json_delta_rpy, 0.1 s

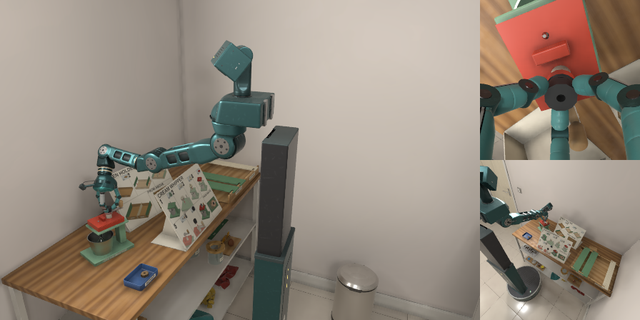R 640 7 1058, 1 0 -100, 30 -95 0, 26, tips 0 -21 152, 19 11 152, -18 10 153. Base. Camera -343 1187 1861, 28 -89 -37, -95 -31 2

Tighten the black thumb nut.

{"arm": {"grip": 0.07, "index": {"index_x": -0.1, "index_y": -0.1, "index_z": -1.0}, "middle": {"middle_x": 0.0, "middle_y": -1.0, "middle_z": -1.0}}}
